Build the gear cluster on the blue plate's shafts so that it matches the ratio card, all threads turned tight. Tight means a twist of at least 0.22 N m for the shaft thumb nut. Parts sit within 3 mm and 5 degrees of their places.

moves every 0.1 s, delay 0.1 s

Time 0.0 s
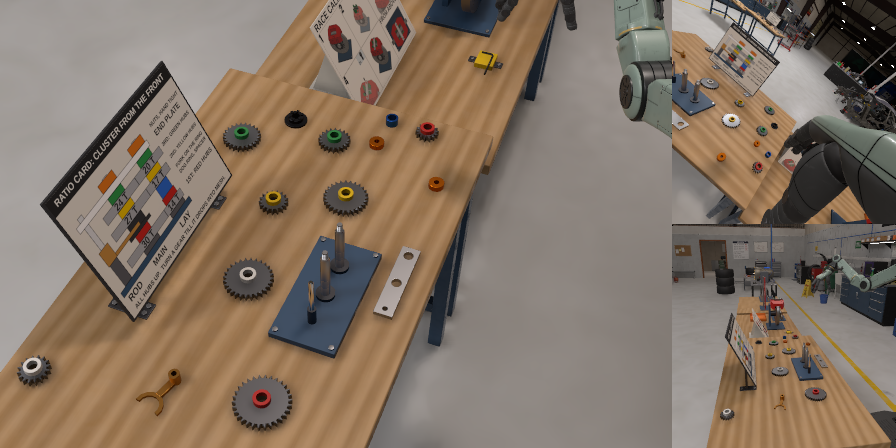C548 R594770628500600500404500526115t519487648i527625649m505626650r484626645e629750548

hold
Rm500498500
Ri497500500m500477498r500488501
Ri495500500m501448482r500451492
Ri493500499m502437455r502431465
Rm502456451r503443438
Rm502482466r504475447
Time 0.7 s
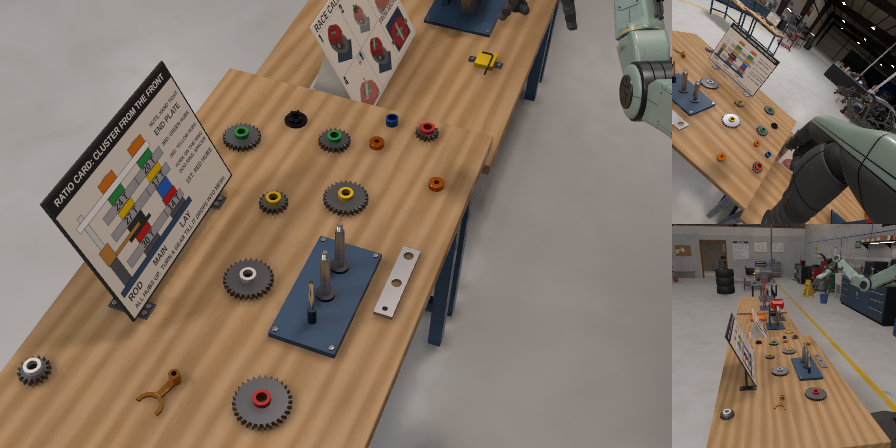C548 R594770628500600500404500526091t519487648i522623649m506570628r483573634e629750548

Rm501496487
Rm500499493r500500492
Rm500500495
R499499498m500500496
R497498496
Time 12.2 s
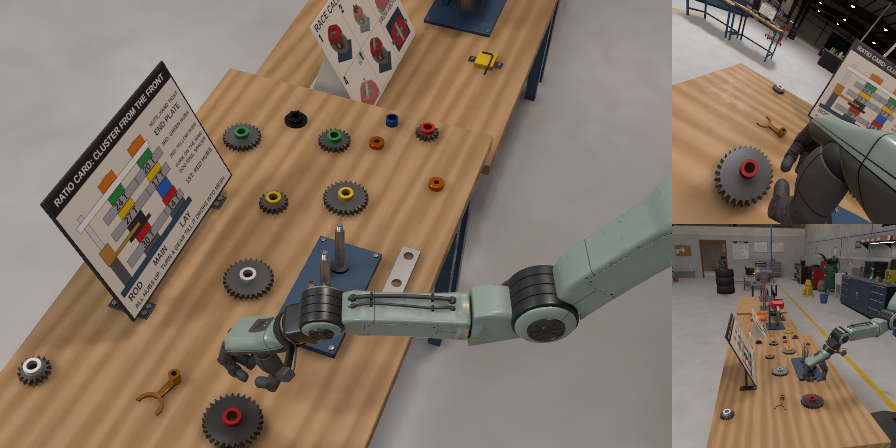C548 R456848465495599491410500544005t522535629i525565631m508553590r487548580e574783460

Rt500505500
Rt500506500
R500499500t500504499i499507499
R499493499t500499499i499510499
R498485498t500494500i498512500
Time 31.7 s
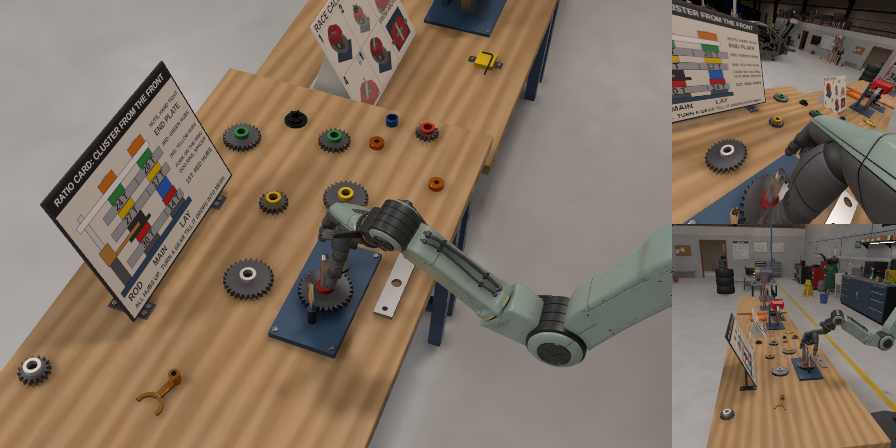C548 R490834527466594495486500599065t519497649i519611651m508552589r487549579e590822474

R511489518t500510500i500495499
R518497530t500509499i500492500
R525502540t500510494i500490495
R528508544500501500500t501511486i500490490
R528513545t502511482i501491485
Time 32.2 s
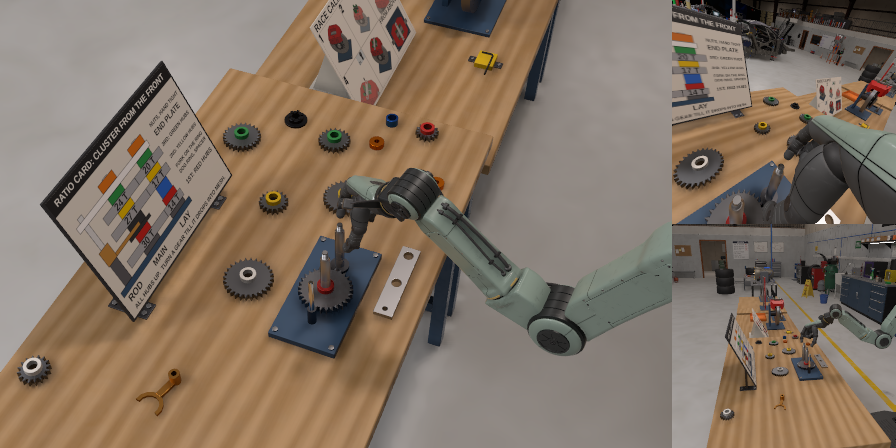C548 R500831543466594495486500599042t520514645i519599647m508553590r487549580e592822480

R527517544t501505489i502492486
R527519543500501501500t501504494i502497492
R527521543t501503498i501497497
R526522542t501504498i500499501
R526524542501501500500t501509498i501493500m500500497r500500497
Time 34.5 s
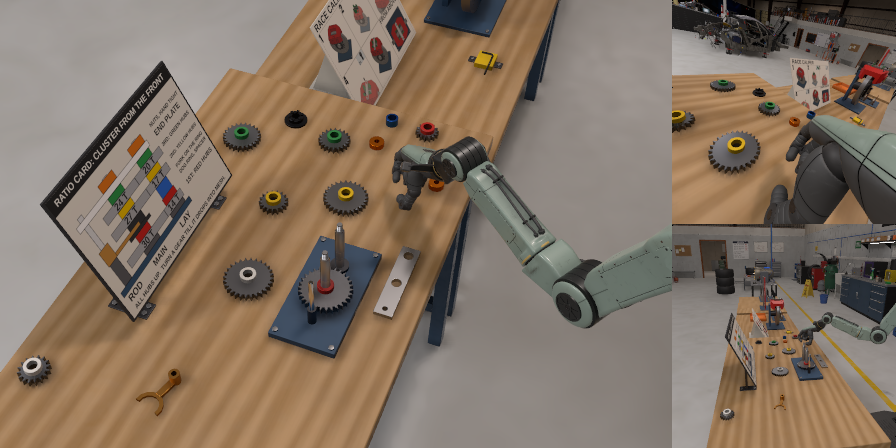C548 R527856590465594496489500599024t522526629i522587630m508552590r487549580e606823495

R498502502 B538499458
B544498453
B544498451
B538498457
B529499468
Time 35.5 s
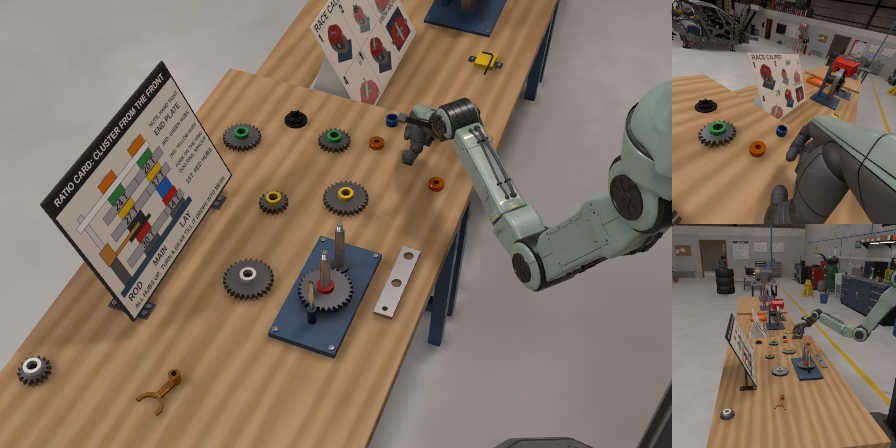C548 R533856623465594504510500599024t522526629i522587630m508552590r487549580e590823515

hold
hold
hold
hold
R501499501
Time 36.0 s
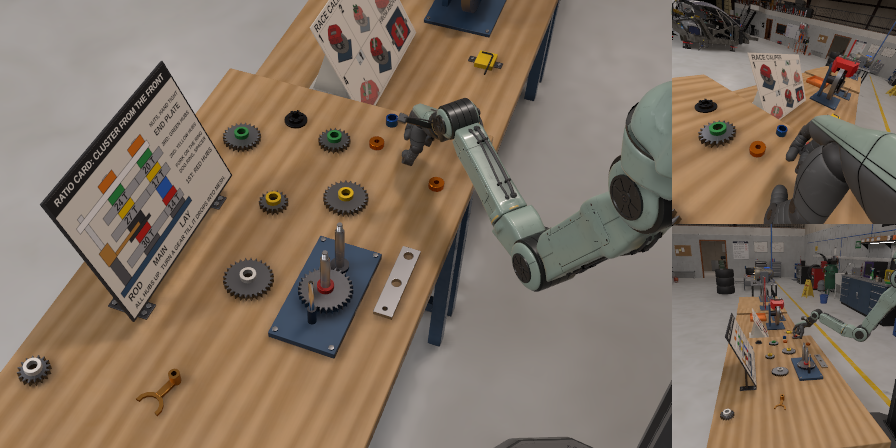C548 R533856623465594504510500599024t522526629i522587630m508552590r487549580e590823515

R502498502
R506496505
R510495509
R519495519
R528495530
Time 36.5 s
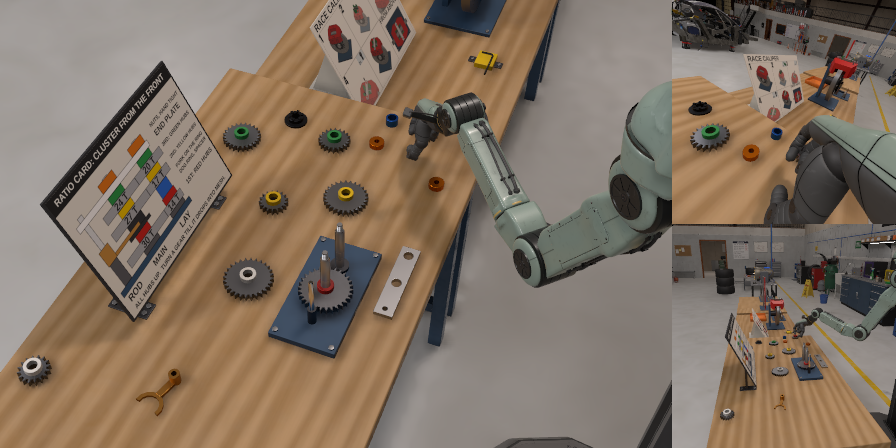C548 R537854627465594504510500600024t522526629i522587630m508552590r487549580e591822516

R532497536500501501500
R531500535
R526501529
R519502521
R510503512
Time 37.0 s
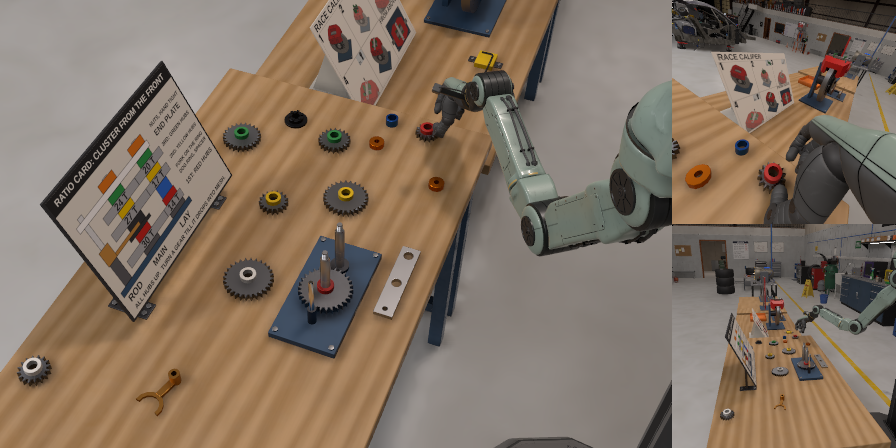C548 R553854645464593503511501599024t522526629i522587630m508552590r487549580e595816529

R504502505
R501501501
hold
hold
hold
R498502501
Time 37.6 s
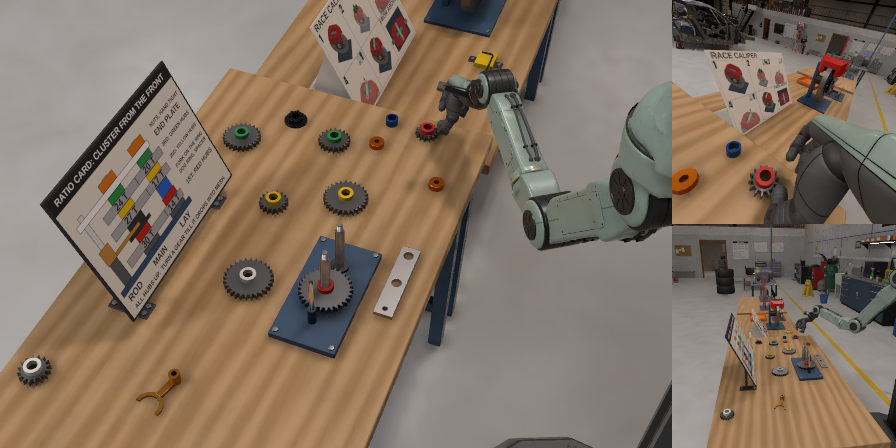C548 R555855647464593504511500599024t522526629i522587630m508552590r487549580e596814531

R495505502
R493508502
R492511502
R491513502
R490515503
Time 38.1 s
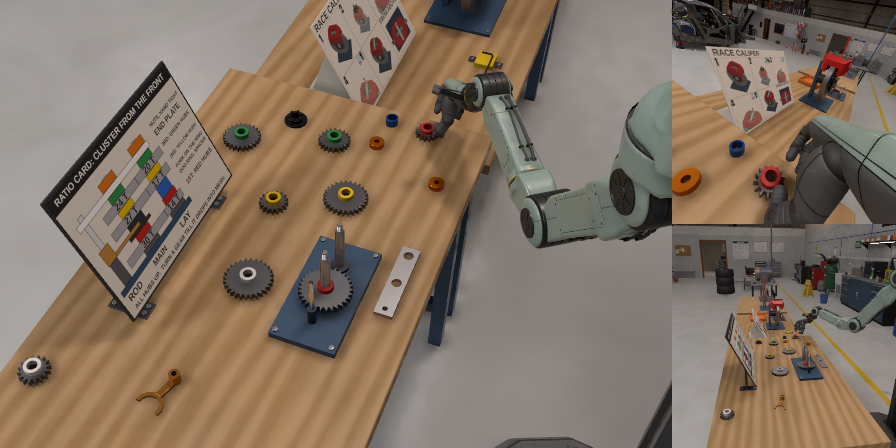C548 R552858648464593504511500599024t522526629i522587630m508552590r487549580e594813532

R491514503
R492511502
R495507501
R498503500
hold
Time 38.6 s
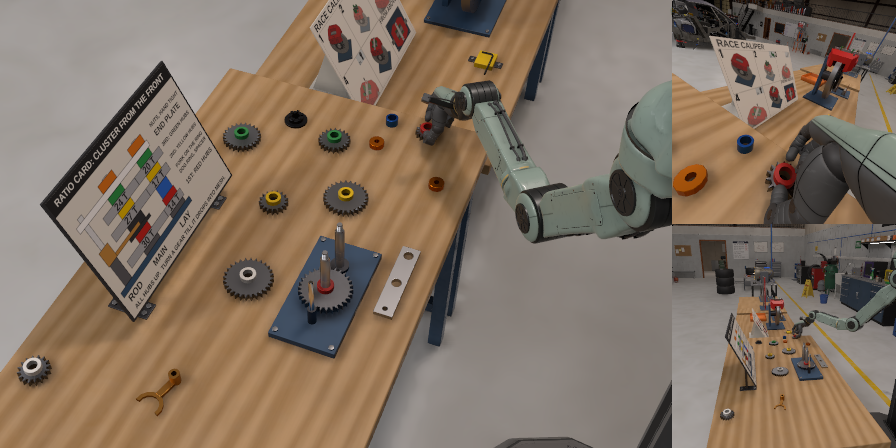C548 R547865649464593504511500599024t522526629i522587630m508552590r487549580e592812534

hold
Rt500502499i500499500
Rt500505500i500495501
Rt500505500i500495500
Ri501495500
Ri501495500
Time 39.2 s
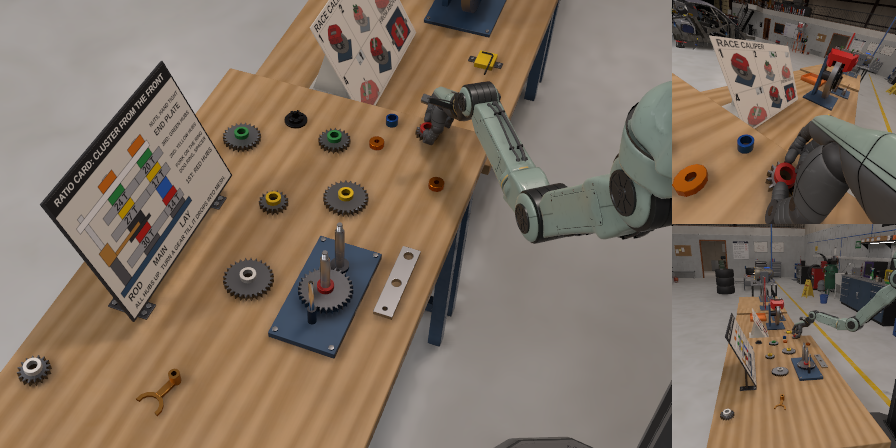C548 R547865649464593504511500599018t522530629i523582631m508552590r487549580e592812534

Rt500496500i501495500
Rt500500499i500498499m500500499
Rt501507497i501494496m500500497r500500497
Rt501514495i502489494m500499496r500500496
R500500500t501513496i502488495m500500496
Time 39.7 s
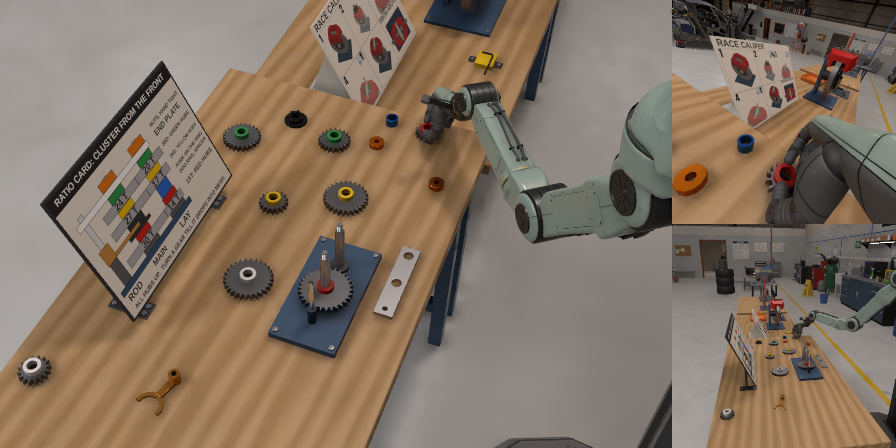C548 R547865649464593504511500599015t523531628i524578630m508552588r487549578e592812534

Rt501515495i503485494m500500496r500500497
Rm500500496r500500497
Ri502484493m500500496r500500497
Rm500500496r500501497
Rm500500496r500501497
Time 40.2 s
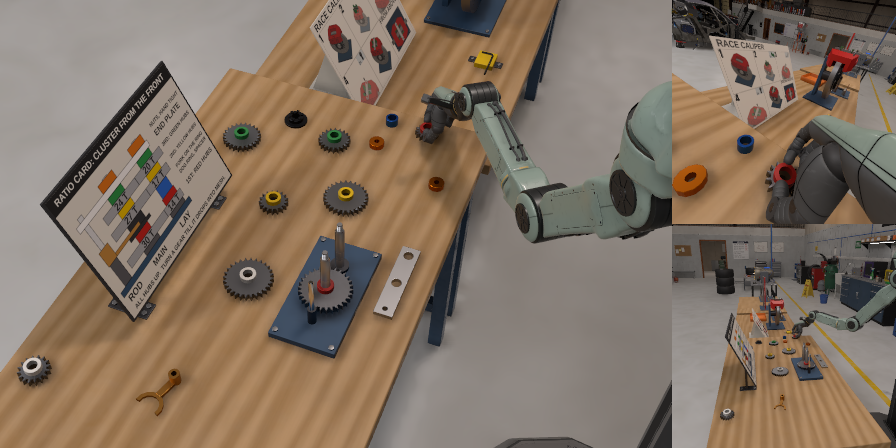C548 R547865649464593504511500599014t523532629i523579630m508552581r487549573e592812534

hold
R500498500m500501497r500501497
R500495499
R499492499
R499489498m500501499r500501499
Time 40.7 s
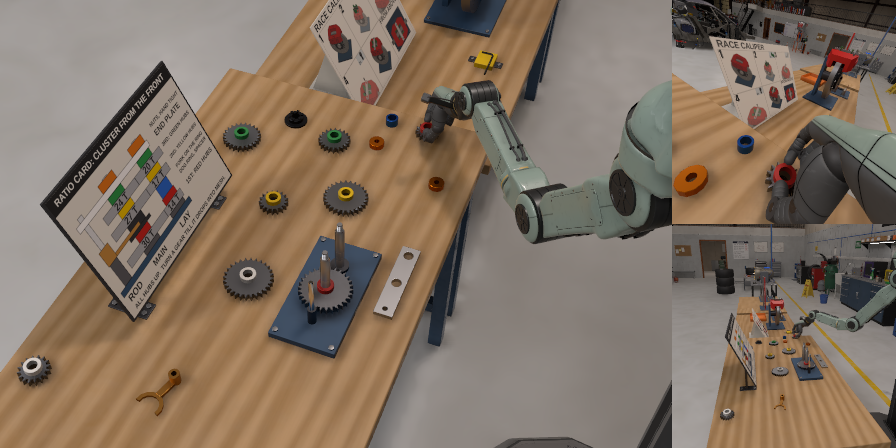C548 R547864649464593504511500599015t523532629i523578631m508553576r487550569e592812533

R497487494
R494485489500498500500
R488479476500496500500
R482474464500495500500
R478474457500494500500
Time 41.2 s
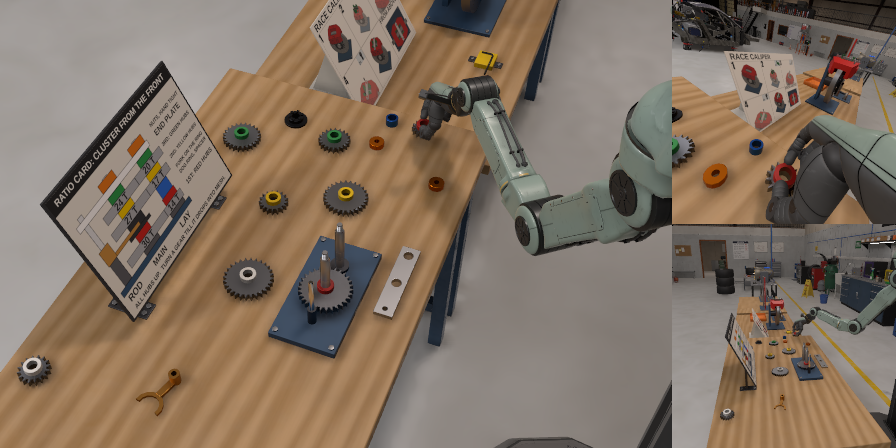C548 R543855641464593503507500600015t523532629i523578631m508554576r487551568e592815529

R477475455500492500500
R477477455499491500500
R477478455499491500500
R477479454499490500500
R477480453499490500500
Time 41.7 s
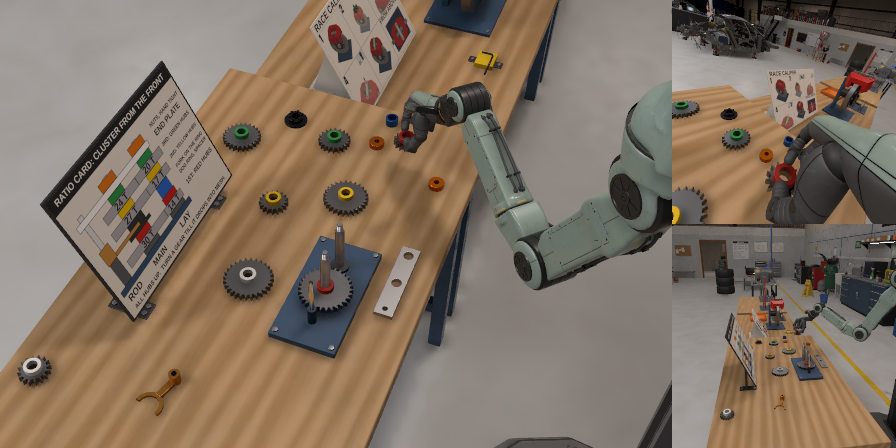C548 R531842616465594498493499600015t523532629i523578631m508554576r487551568e591823515

R476481454499490501500
R476482453499490501500
R476483453499490500500
R475483453499489500500
R475484453499490500500
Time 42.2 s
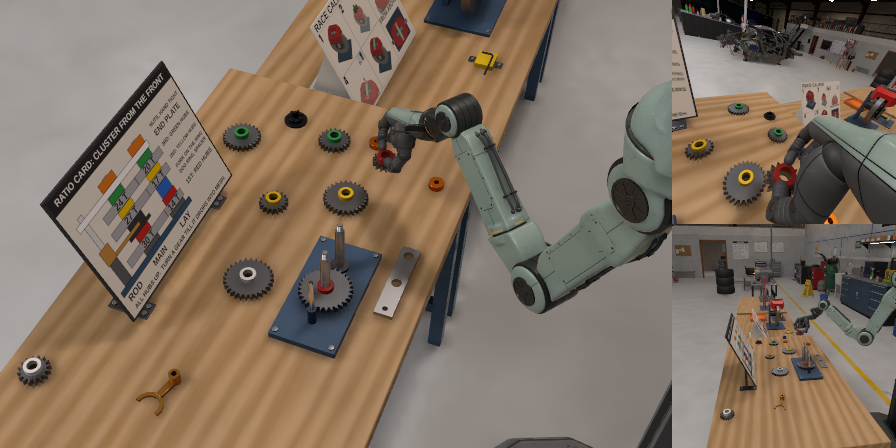C548 R518832589465594492475499597015t523532629i523578631m508554576r487551568e589826505

R475485452499491500500t499515494
R475486452499491500500
R475488452499492500500
R475490452499493500500
R475492452499494501500
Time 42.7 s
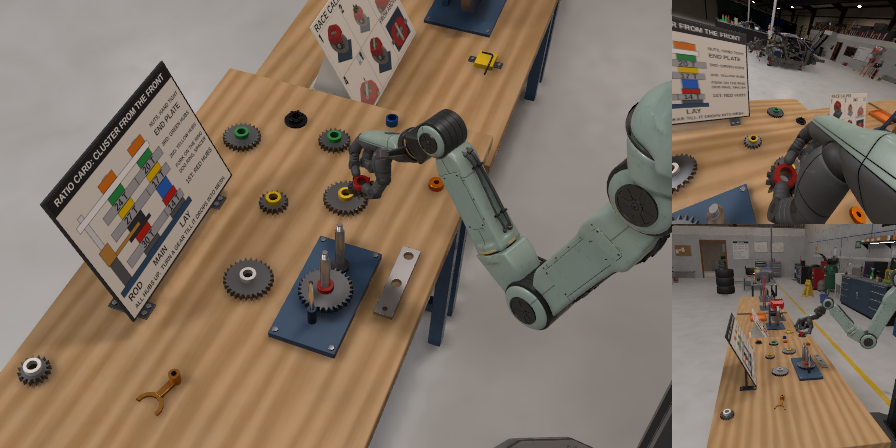C548 R505825562468594486460499592015t522532629i523579631m508554576r487551568e586828498

R479497459499495501500
R483501469
R489503480
R494503489
hold
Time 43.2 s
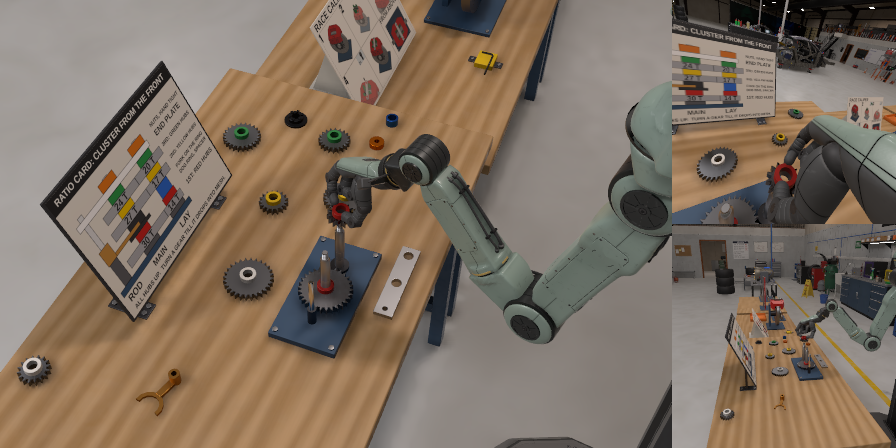C548 R495825545468593484455500589015t521532629i523579631m508554576r487551568e585829491

R500500499
hold
hold
R500503500500498499500
R500507500
R500511500500499500500
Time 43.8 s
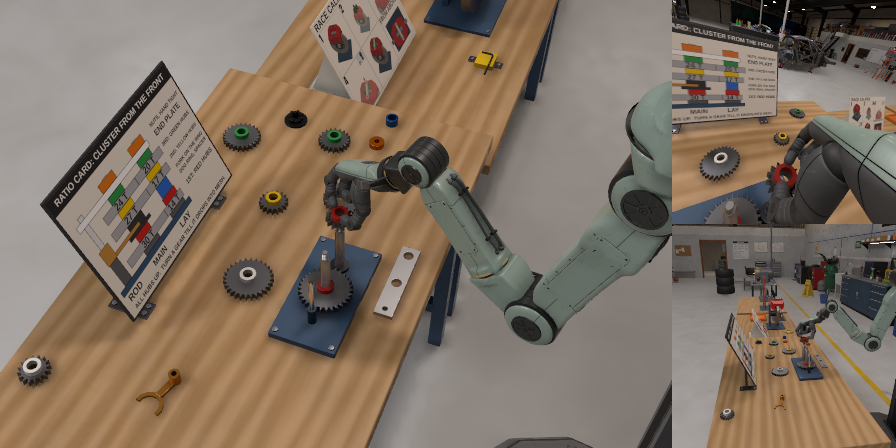C548 R495826544468593484455500589015t521532629i523579631m508554576r487551568e585829490

R501513500
R501514500
R500514500
R500517500
R501522500
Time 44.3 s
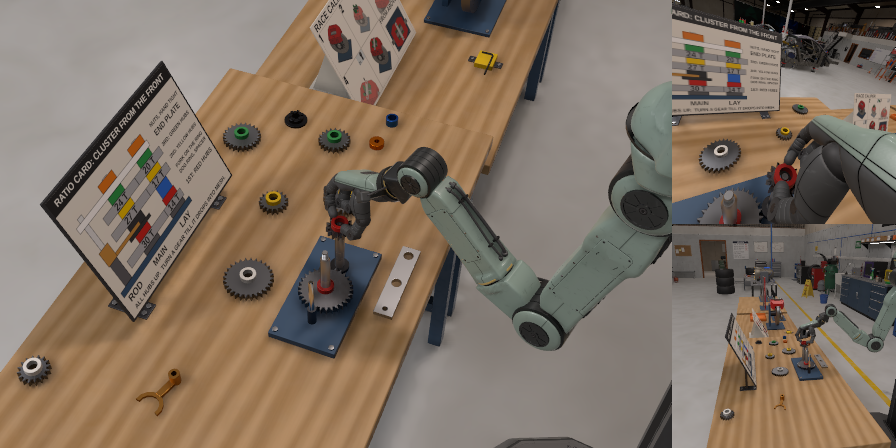C548 R495834544469593483453500588015t521532629i523579631m508554576r487551568e589830488

R500527500
R500529500
R501529500
R501526500t502515493
R500519500
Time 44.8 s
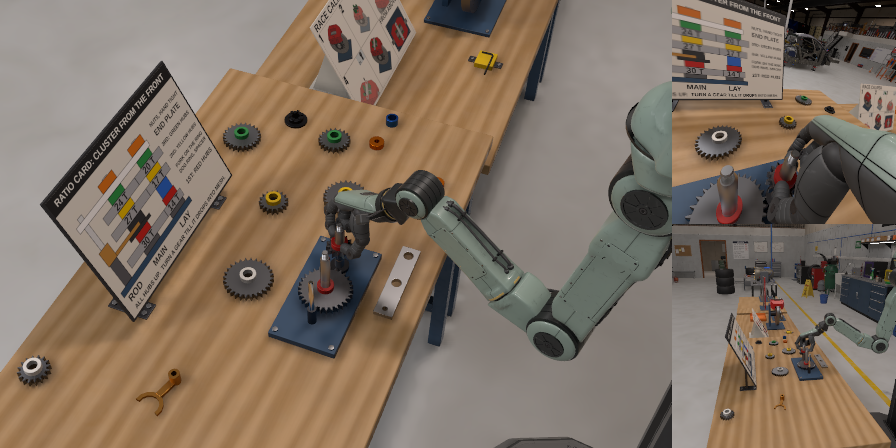C548 R495849544469593483453500588015t521532629i523578631m508554576r487551568e595832483

R500512500
R501507500
R501504500
R500503500
R500503500
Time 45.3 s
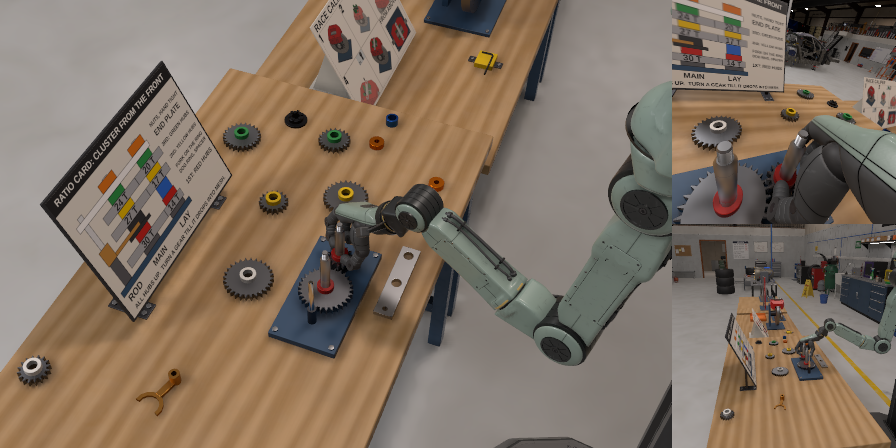C548 R495856544469593483453500588015t522532629i523579631m508554576r487551568e597832482

R500504500
R500504500
R500504500
R500504500
R500503500
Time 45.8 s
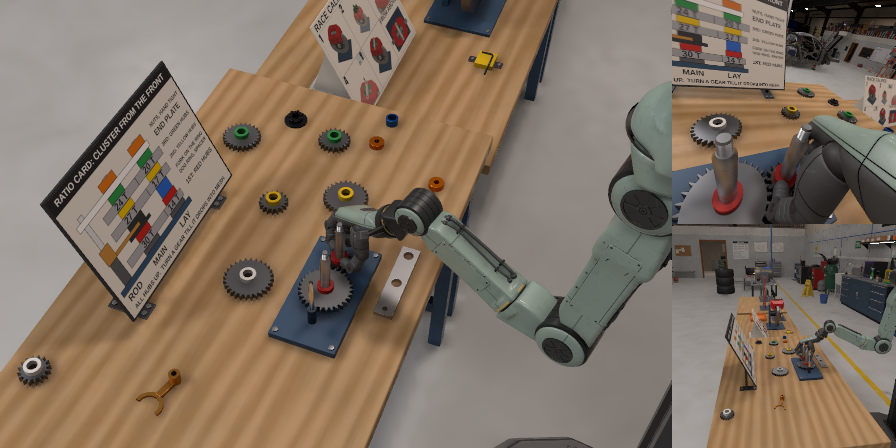C548 R495858544469593483453500588015t522532629i523579631m508554576r487551568e598832481

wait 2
Rt500508497i501492497
Rt499500500i500499500
Rt500499500i500501500
hold
Rt500499500i500501500
Rt500498500i500501500
Rt500495501i499504500
Rt500494500i499504499
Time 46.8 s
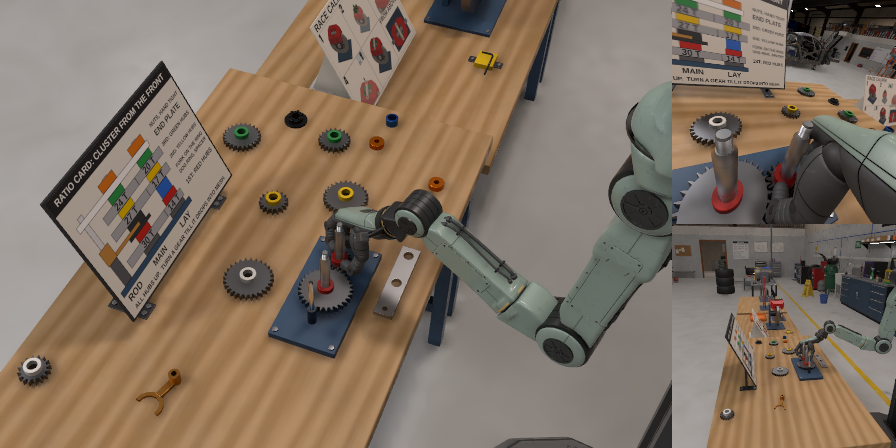C548 R495859544469593483453500588019t522530629i523581631m508554576r487551568e598832481

Rt500498499m500499503r500499503
Rt500501499m500498508r500499506
R500497500m500498509r500499506
R500492500t500502500m500500507r500499506
R500483500t500501500m500501506r500499505
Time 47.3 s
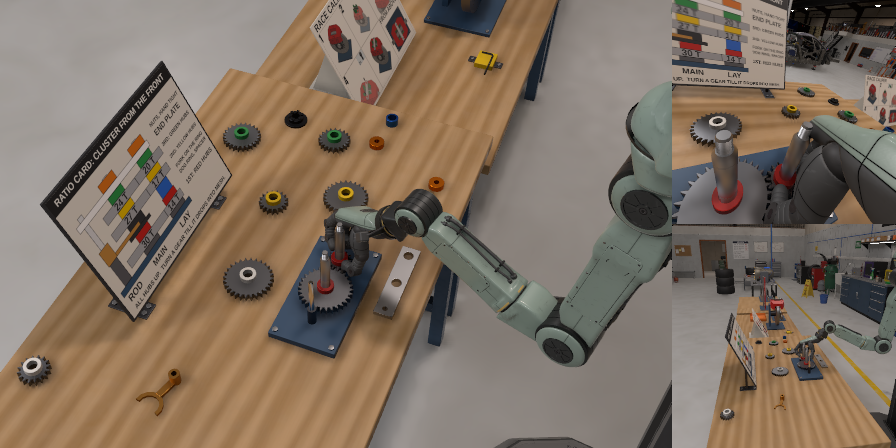C548 R495859544469593483453500588022t522527629i522585630m508552583r487550573e598832481

R500475500r500499504
R500466500r500499503
R500458500m500500501
R498458499t500497500i500503500
R496464497500498500500
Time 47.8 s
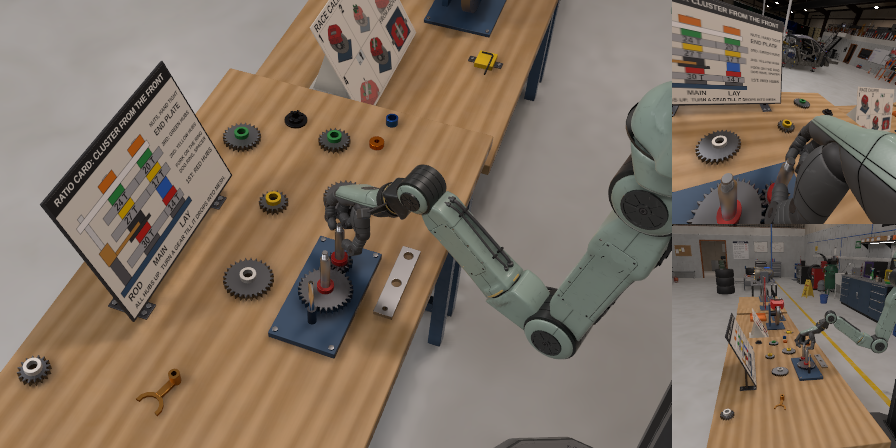C548 R495840544468593484453500588022t522528629i522585630m508553589r487548580e593831485

R492473493499497500500
R488481489499497500500
R481487482500496500500
R472491473500494500500
R466496467499492501500
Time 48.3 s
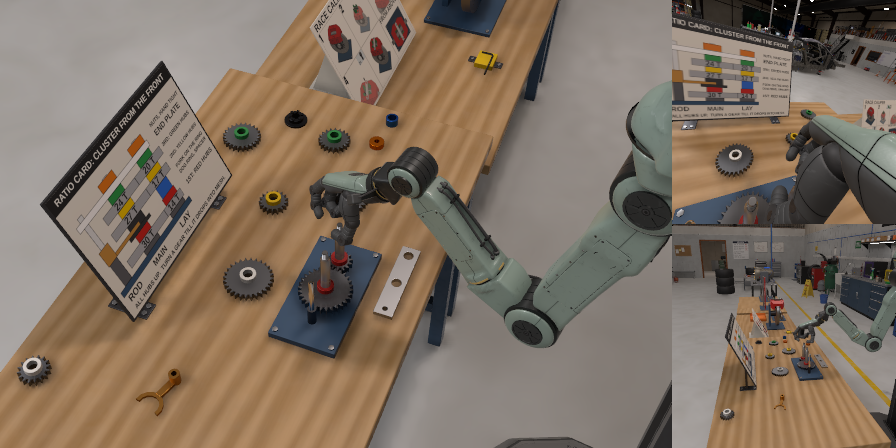C548 R488828537469593481448500585026t522525629i522588630m508553589r487548580e585829489

R463501465499491501500
R464506465499491501500
R464509465499490501500
R465512466498490502500
R466514467498490502500
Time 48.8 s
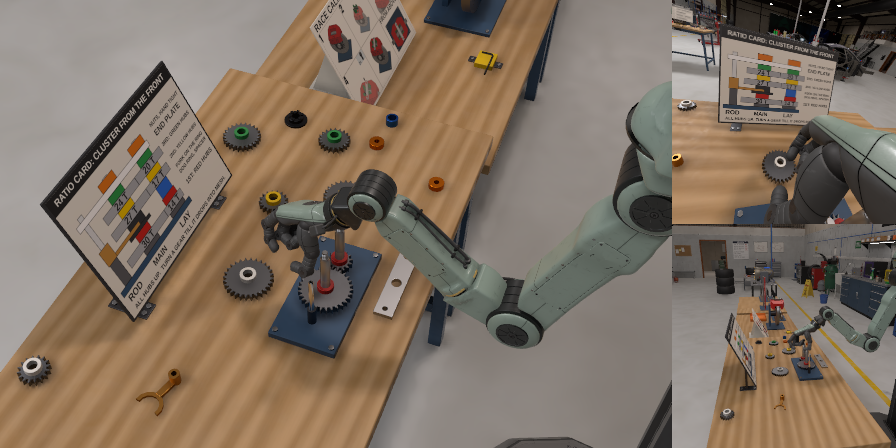C548 R468831517472593475434501575026t522525629i522588630m508553589r487548580e575827487

R466517467499491502500
R466519467499491502500
R468522468499492501500
R469525469499493501500
R472525473499494502500
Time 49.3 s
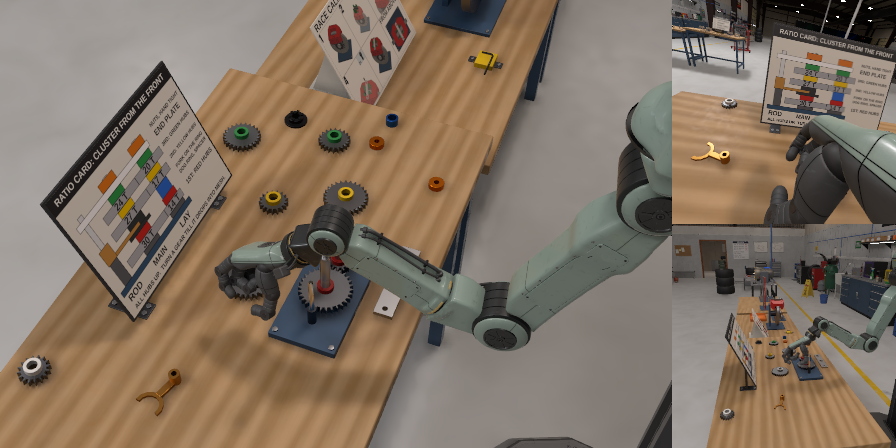C548 R450841498476592468422501562026t522525629i522588630m508553589r487548580e568824483

R478524478499496502500
R485520485500498501500
R491516491
R495510495
R498504498
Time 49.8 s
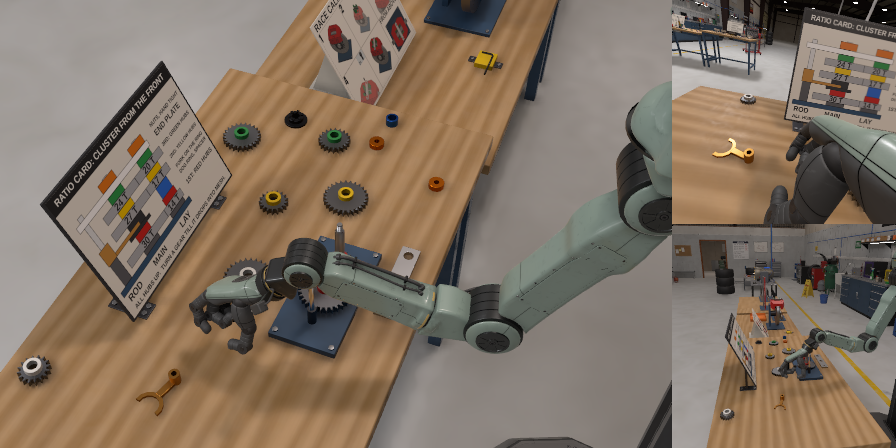C548 R440852488477591467418501558026t522525629i522588630m508553589r487548580e563822481

hold
hold
hold
B500500498
B502500493
B504500486
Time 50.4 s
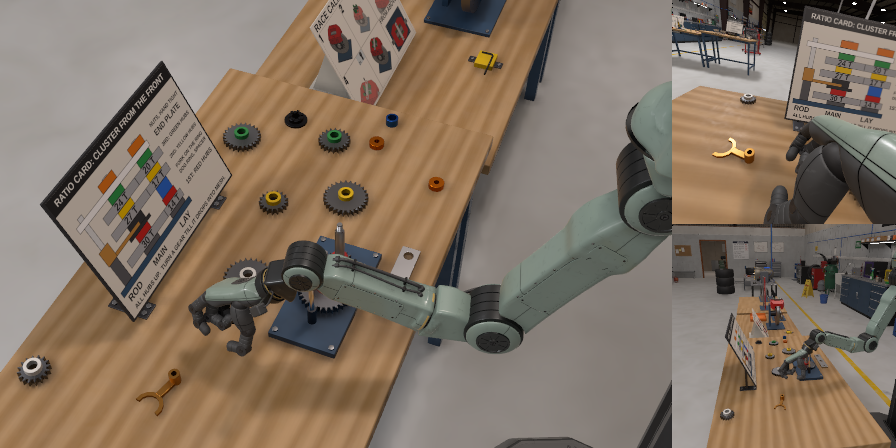C548 R440853489476591467419500558026t522525629i522588630m508553589r487548580e563822481

B506500478
R500501502 B509500470
B511500463
B512500457
R500500501 B513499451
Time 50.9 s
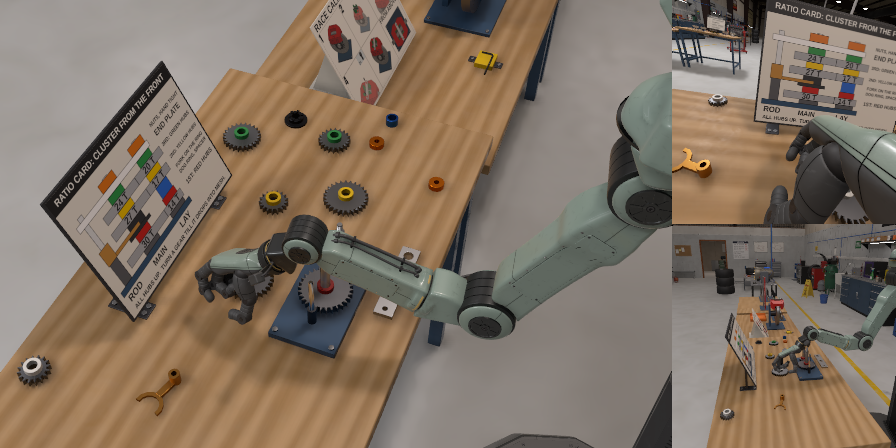C548 R439853507474591469424500565026t522525629i522588630m508553589r487548580e561822488

B515499446
B517499443
R500500501 B518499439
B518499434
B519499432
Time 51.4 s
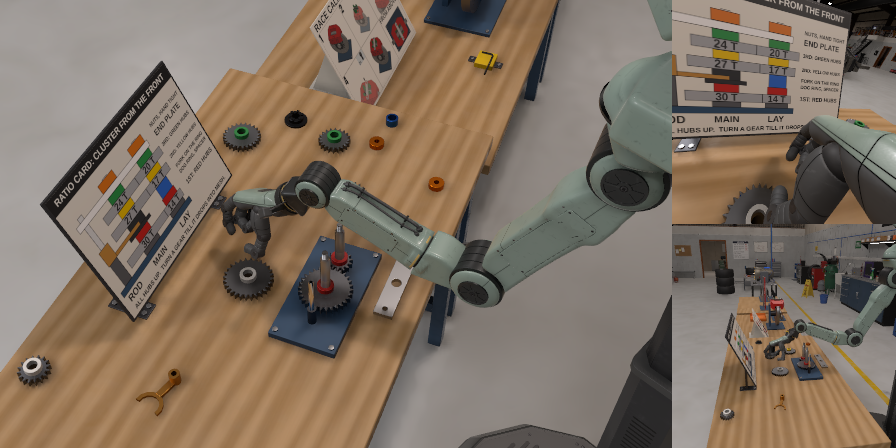C548 R446853554467591476441500581026t522525629i522588630m508553589r487548580e561822506

B520498432
B520498431
B519498432
B519498434
B518498437
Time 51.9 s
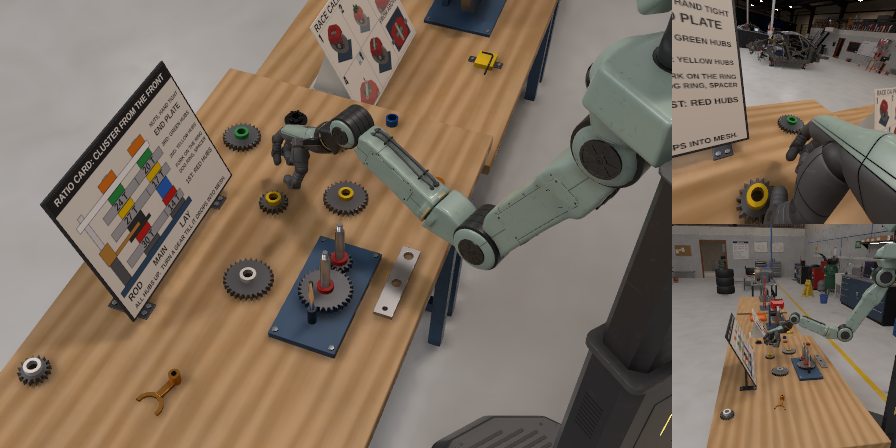C548 R467853604462591485463500593026t522525629i522588630m508553589r487548580e565822527

B517499440
B516499445
B516499449
B514499454
B512499459
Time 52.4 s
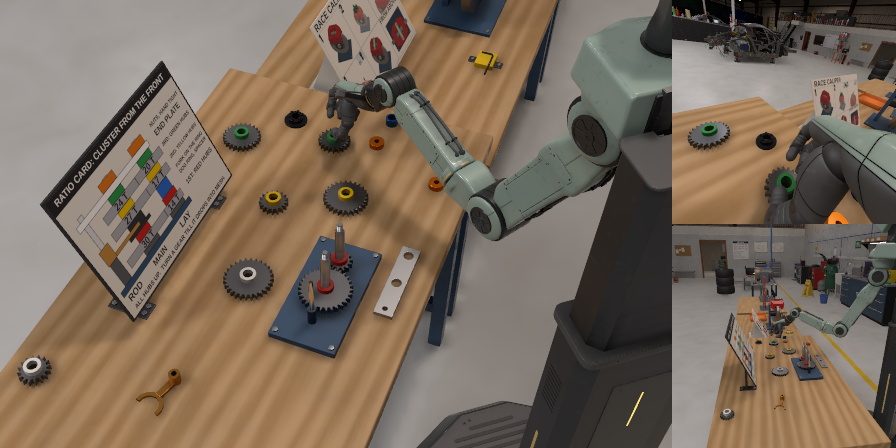C548 R494853641460591493485500599026t522525629i522588630m508553589r487548580e573822545

R500500499 B510499466
B508499473
R499500499 B506499480
B504499486
R499499499
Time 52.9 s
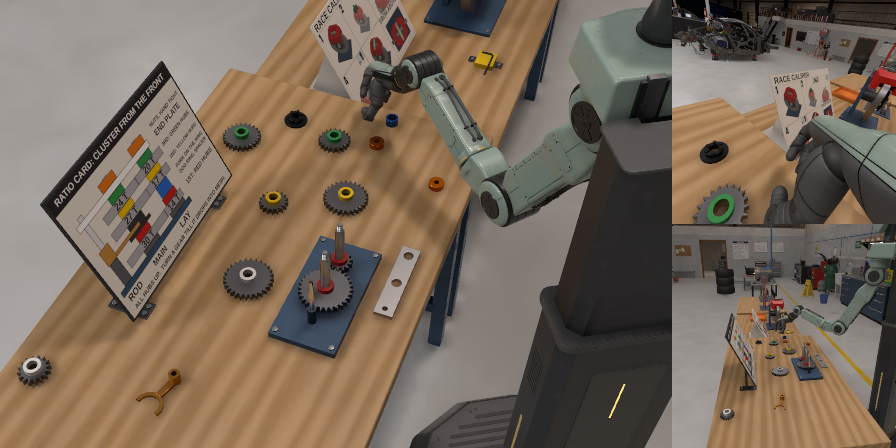C548 R510853657459591498496500600026t522525629i522588630m508553589r487548580e579822554

R499499499
hold
hold
hold
R499499501 B500500500
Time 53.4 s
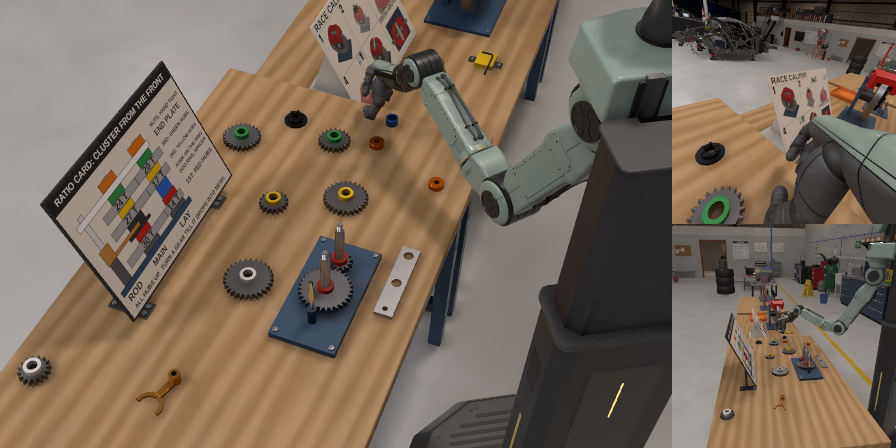C548 R511853657459591498496500600026t522525629i522588630m508553589r487548580e579822554

R497497501
R493497501500499500500
R487498502500498500500
R472500504500495501500
R458503507500492502500
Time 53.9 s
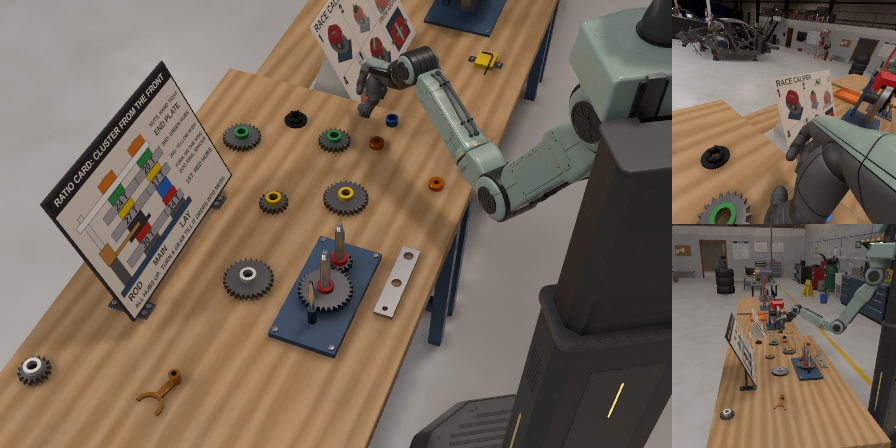C548 R506852658459591497494500600026t522525629i522588630m508553589r487548580e578821556

R453506508500491502500
R453507507500491501500
R460507506500493501500
R468507504500495502500
R479506503501497501500
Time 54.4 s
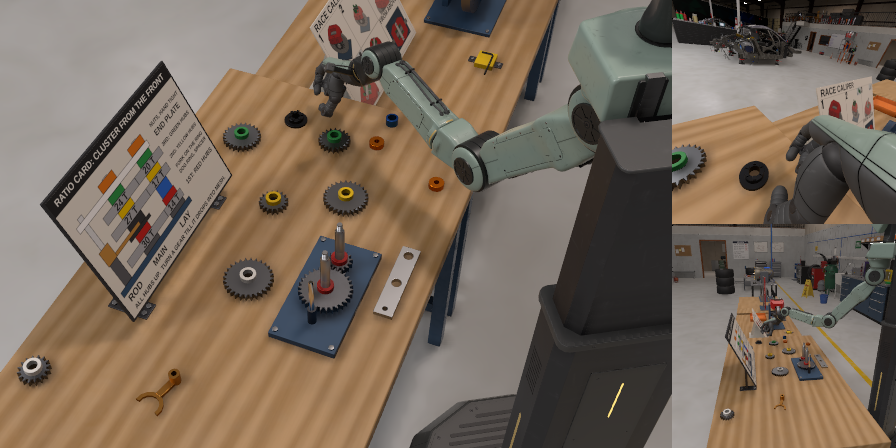C548 R482855661458590490478501598026t522525629i522588630m508553589r487548580e566811567

R488504501
R495501500
R499500500
hold
hold
R498503500
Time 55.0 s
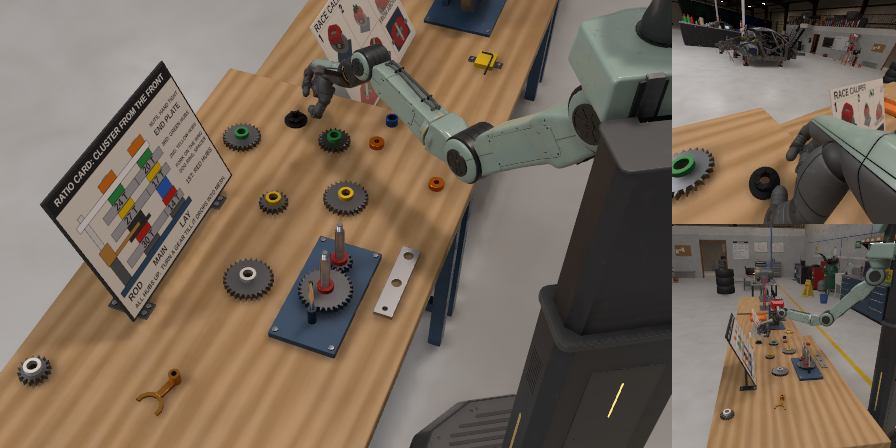C548 R477857662458590490476500597026t522525629i522588630m508553589r487548580e562807569

R496506500
R493508500
R491510499
R489512499500500501500
R488515498
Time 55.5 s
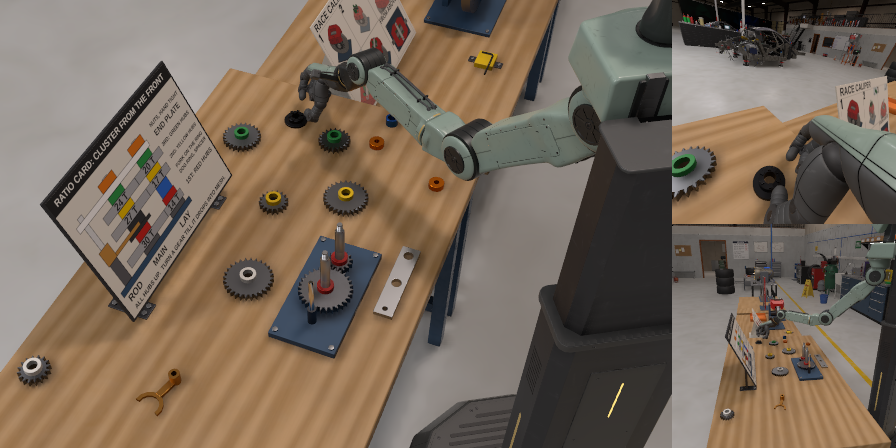C548 R474860662458590490476500597026t522525629i522588630m508553589r487548580e560806570

R490513498
R492509499
R495506499
R497503500
R499502500
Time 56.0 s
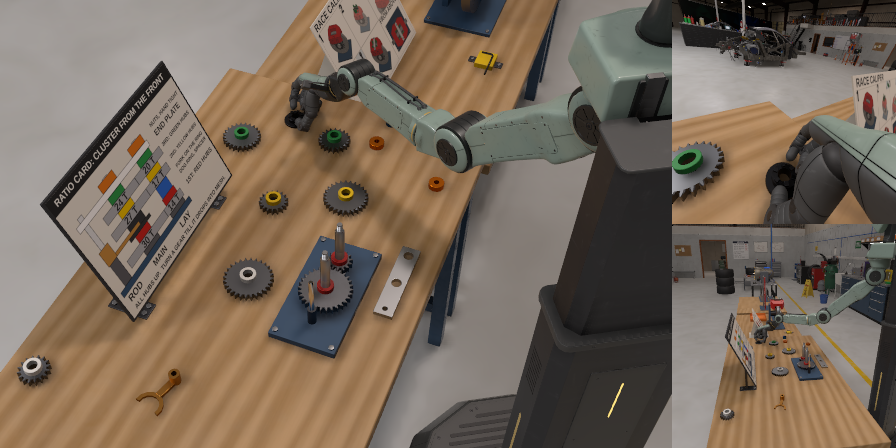C548 R469866661457590490476500597026t522525629i522588630m508553589r487548580e557802571

hold
hold
Rt500502500i500498500
Rt500505500i500495500
hold
Rt500504500i501495500
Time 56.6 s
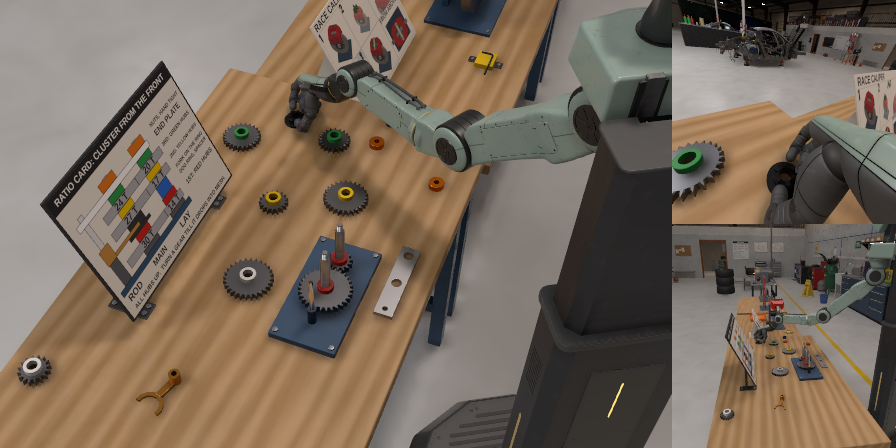C548 R468867661457590490477500597023t522527629i522585630m508553589r487548580e556802572

Rt500497500i501495500
Rt500497500i500499500
Rt500502499i500498499m500500499r500500499
Rt501507498i501495497m500500496r500500496
Rt501510497i502491496
